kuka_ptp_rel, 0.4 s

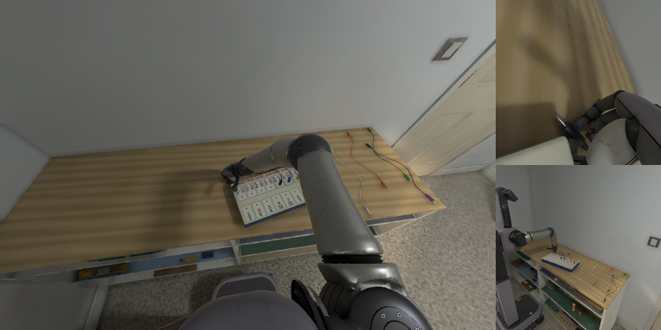R joints 98 7 29 75 3 -1 -59, 560 17 -2, 0 0 -100, 68 73 0, 6, tips 15 26 90, 15 51 92, 5 37 62, -8 34 55. Torso joints 788. Base. Head -8 52. Camera 126 -12 673, 61 -9 -79, -14 -99 0

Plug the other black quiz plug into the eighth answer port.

PTP_REL {A1 1.79, A2 -0.05, A3 -0.44, A4 1.48, A5 0.38, A6 -0.05, A7 0.54}
GRIP(2.3)
SET_thumb({thumb_x 0.5, thumb_y 2.0, thumb_z -1.3})
SET_index({index_x 0.4, index_y -3.6, index_z -1.7})
